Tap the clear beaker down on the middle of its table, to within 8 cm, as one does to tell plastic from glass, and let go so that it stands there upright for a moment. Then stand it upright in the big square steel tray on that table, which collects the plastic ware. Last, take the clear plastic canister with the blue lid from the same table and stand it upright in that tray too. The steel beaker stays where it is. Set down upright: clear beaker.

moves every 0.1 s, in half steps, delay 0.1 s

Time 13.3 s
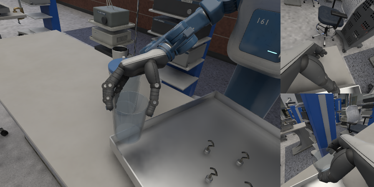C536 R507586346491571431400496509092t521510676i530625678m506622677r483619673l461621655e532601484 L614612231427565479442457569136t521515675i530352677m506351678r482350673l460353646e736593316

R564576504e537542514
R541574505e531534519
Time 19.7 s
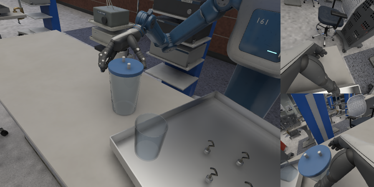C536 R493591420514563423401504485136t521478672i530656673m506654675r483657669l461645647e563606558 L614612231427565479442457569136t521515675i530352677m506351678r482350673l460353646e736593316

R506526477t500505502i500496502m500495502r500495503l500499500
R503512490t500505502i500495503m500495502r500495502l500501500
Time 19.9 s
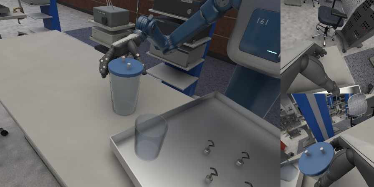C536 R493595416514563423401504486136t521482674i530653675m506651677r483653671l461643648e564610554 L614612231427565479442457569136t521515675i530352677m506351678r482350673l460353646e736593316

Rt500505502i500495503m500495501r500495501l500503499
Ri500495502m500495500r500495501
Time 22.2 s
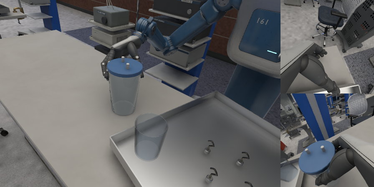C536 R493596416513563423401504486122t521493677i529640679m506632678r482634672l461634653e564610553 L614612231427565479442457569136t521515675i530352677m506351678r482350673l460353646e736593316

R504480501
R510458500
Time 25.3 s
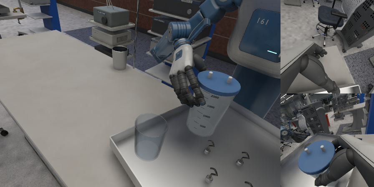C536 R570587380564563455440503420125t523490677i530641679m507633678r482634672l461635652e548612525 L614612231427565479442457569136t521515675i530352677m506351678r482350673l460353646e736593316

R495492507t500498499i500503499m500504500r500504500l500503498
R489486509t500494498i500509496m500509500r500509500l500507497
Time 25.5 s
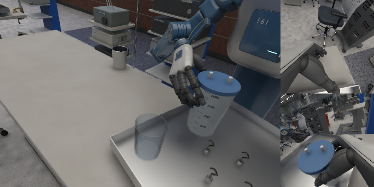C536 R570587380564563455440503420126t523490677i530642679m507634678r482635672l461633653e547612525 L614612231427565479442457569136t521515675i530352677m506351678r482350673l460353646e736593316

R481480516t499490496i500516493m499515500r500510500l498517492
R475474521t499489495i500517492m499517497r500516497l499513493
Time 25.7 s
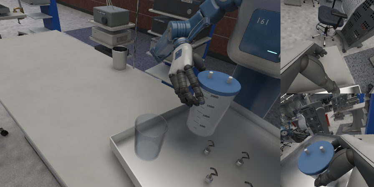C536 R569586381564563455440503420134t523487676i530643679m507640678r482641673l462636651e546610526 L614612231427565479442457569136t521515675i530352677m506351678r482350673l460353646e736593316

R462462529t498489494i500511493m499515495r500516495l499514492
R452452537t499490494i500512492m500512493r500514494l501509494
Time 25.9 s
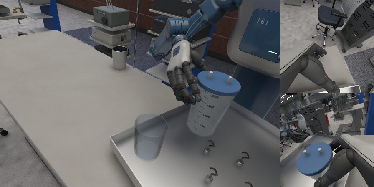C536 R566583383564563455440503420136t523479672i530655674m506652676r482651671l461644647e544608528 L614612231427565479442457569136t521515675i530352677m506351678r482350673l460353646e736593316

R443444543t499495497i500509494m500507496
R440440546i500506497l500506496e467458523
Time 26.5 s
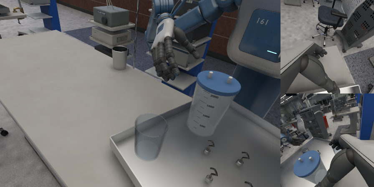C536 R548565396563563455440503420136t521473668i530662668m506661671r482661666l461656640e534594538 L614612231427565479442457569136t521515675i530352677m506351678r482350673l460353646e736593316

R461460531
R471470524
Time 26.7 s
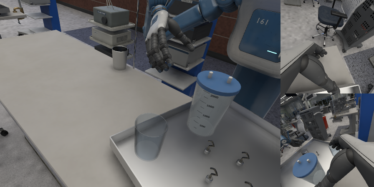C536 R543561400563563455440503420136t521473668i530661669m506661671r482661666l461656639e532591539 L614612231427565479442457569136t521515675i530352677m506351678r482350673l460353646e736593316

R485482514
hold
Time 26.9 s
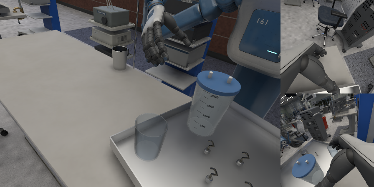C536 R541558401564563455440503420136t521473668i530661670m506661671r482661666l461656639e532590540 L614612231427565479442457569136t521515675i530352677m506351678r482350673l460353646e736593316

hold
hold
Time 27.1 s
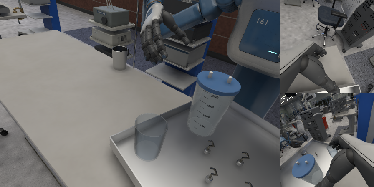C536 R540558402564563455440503420136t521473668i530661670m506661671r482661666l461656639e532589540 L614612231427565479442457569136t521515675i530352677m506351678r482350673l460353646e736593316

hold
hold
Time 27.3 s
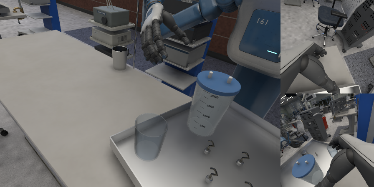C536 R540558402564563455440503420136t521473668i530661670m506661671r482661666l461656639e532589540 L614612231427565479442457569136t521515675i530352677m506351678r482350673l460353646e736593316

hold
hold
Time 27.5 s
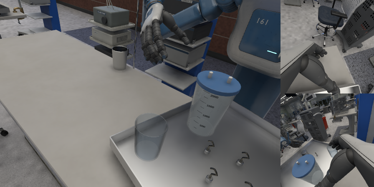C536 R540558402564563455440503420136t521473668i530661670m506661671r482661666l461656639e532589540 L614612231427565479442457569136t521515675i530352677m506351678r482350673l460353646e736593316

hold
hold
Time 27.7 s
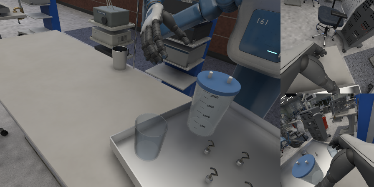C536 R540558402564563455440503420136t521473668i530661670m506661671r482661666l461656639e532589540 L614612231427565479442457569136t521515675i530352677m506351678r482350673l460353646e736593316

done
